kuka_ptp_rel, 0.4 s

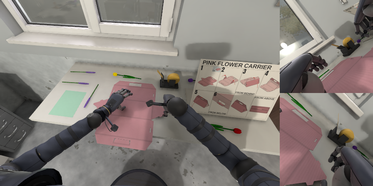R joints 28 23 -49 115 5 -90 53, 498 -77 806, 5 0 -100, 100 0 5, 30, tips 15 16 107, 16 78 108, 7 43 74, -10 40 66, -22 39 60. L joints 2 42 -33 110 -29 -11 66, 522 142 805, 62 -34 -71, -62 34 -71, 75, tips 16 -2 122, 21 -92 126, 4 -92 125, -12 -93 122, -28 -94 107. Torso joints 657. Base. Head 8 50. Camera 125 10 1364, 64 9 -77, 14 -99 0

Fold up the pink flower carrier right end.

R: PTP_REL {A1 -1.11, A2 1.13, A3 0.35, A4 -0.44, A5 -0.07, A6 1.96, A7 -0.12}
R: GRIP(30.2)
L: PTP_REL {A1 0.07, A2 0.07, A3 -0.08, A4 0.12, A5 0.08, A6 -0.14, A7 -0.01}
L: GRIP(86.3)
